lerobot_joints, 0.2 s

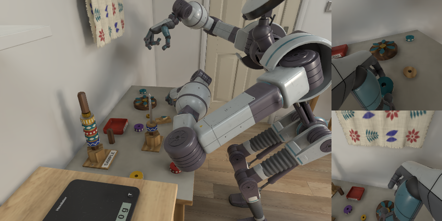R joints 130 74 -71 132 80 -71 84, 623 -204 344, 9 49 -87, 98 -19 -1, 36, tips 23 19 142, 23 97 143, 9 55 92. L joints 96 25 -86 135 26 -90 107, 506 -151 27, -2 -37 -93, -100 4 1, 26, tips 24 -25 136, 25 -90 135, 8 -53 89. Torso joints 333. Camera 516 908 605, 5 -86 -50, -100 -5 -2
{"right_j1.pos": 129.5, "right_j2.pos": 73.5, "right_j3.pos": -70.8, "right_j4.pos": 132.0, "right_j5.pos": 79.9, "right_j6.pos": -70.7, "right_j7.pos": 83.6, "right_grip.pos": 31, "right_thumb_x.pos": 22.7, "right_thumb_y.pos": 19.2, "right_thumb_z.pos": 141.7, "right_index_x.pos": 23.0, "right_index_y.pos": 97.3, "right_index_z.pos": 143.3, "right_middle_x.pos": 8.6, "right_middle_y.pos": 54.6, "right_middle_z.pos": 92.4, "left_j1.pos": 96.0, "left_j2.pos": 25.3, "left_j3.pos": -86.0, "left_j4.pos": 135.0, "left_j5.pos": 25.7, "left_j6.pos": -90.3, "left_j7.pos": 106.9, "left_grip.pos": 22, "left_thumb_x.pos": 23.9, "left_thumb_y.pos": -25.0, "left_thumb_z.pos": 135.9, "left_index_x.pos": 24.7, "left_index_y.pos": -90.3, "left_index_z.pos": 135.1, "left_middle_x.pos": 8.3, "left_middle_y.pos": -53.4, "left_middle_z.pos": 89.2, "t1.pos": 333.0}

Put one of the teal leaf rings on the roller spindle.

{"right_j1.pos": 129.5, "right_j2.pos": 73.5, "right_j3.pos": -70.8, "right_j4.pos": 132.0, "right_j5.pos": 79.9, "right_j6.pos": -70.7, "right_j7.pos": 83.7, "right_grip.pos": 31, "right_thumb_x.pos": 22.2, "right_thumb_y.pos": 18.7, "right_thumb_z.pos": 141.7, "right_index_x.pos": 22.6, "right_index_y.pos": 97.3, "right_index_z.pos": 142.6, "right_middle_x.pos": 8.6, "right_middle_y.pos": 54.7, "right_middle_z.pos": 91.9, "left_j1.pos": 99.7, "left_j2.pos": 25.1, "left_j3.pos": -82.1, "left_j4.pos": 136.7, "left_j5.pos": 31.9, "left_j6.pos": -92.9, "left_j7.pos": 106.8, "left_grip.pos": 10, "left_thumb_x.pos": 24.9, "left_thumb_y.pos": -33.6, "left_thumb_z.pos": 130.8, "left_index_x.pos": 25.8, "left_index_y.pos": -82.5, "left_index_z.pos": 132.2, "left_middle_x.pos": 8.3, "left_middle_y.pos": -53.4, "left_middle_z.pos": 85.2, "t1.pos": 333.3}
